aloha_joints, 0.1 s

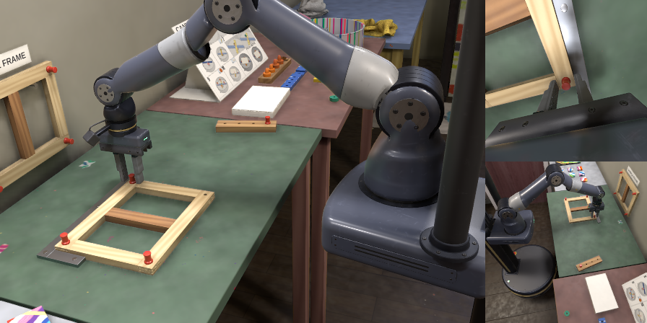R joints -14 66 51 0 63 94, 649 142 32, 0 -1 -100, 99 17 -1, 32. Torso joints 541. Base. Camera -142 884 615, 48 -74 -47, -85 -52 -5
[-0.238, 1.149, 0.890, -0.005, 1.108, 1.643, 0.29, 0.541, 0.000, 0.000, 0.000]

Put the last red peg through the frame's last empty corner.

[-0.238, 1.139, 0.893, -0.005, 1.115, 1.643, 0.29, 0.541, 0.000, 0.000, 0.000]
